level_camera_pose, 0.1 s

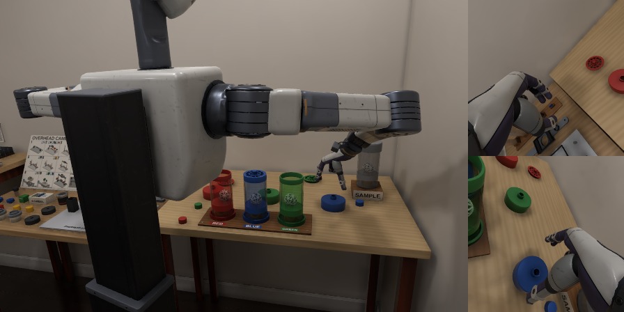R 333 465 1100, 0 100 0, -54 0 84, 96, tips 15 -12 123, 24 105 124, 6 106 125, -10 41 66, -21 39 60. L -317 298 1302, 0 100 1, -49 1 -87, 32, tips 15 -24 124, 24 -70 125, 6 -70 125, -10 -40 66, -22 -39 60. Base. Camera 1391, -1 30 95, 100 5 0
R583616525500600500446500584096t500500500i500500500m500500500r500500500l500500500 L421574576500600501451501413032t500500500i500500500m500500500r500500500l500500500 B500500500

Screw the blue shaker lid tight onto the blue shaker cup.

R586620527500600500448500586096i500499500m500501500 L421574576500600501451501413031m500499500
